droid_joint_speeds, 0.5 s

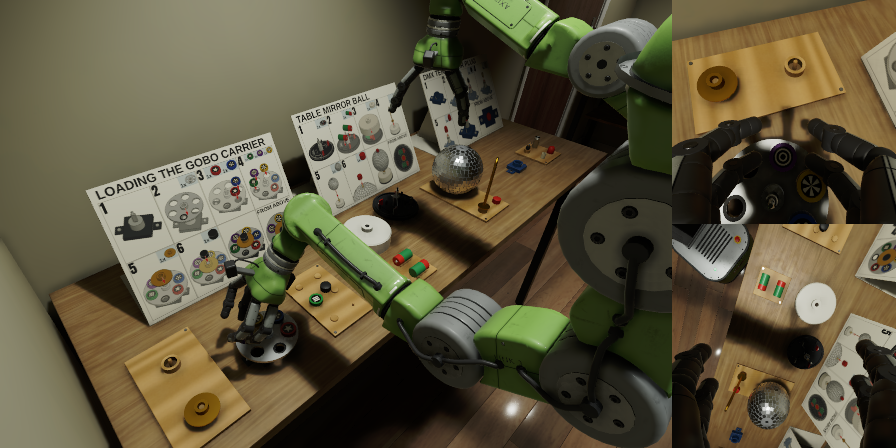R joints -22 69 33 10 122 147 98, 648 38 369, 0 2 -100, 70 71 1, 126, tips 18 -74 147, 18 74 147, -18 74 147, -18 -74 147. L joints 23 -10 56 55 114 107 -55, 462 508 81, -3 57 -82, 100 7 1, 40, tips 18 28 146, 18 -28 147, -18 -29 147, -18 28 146. Torso joints 789. Base. Camera -61 517 699, 74 -29 -61, -35 -94 2

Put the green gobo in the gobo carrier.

[0.00, -0.01, -0.01, 0.01, 0.00, -0.01, 0.01, 0.00, 0.000, 0.000, 0.000, 0.000, 0.000, 0.000, 0.000, 0.000, 0.000, 0.000, 0.000, 0.000, -0.31, 0.21, 0.05, -0.23, -0.08, 0.59, 0.27, 0.68, 0.000, 0.000, 0.000, 0.000, 0.000, 0.000, 0.000, 0.000, 0.000, 0.000, 0.000, 0.000, 0.004, 0.000, 0.000, 0.000]
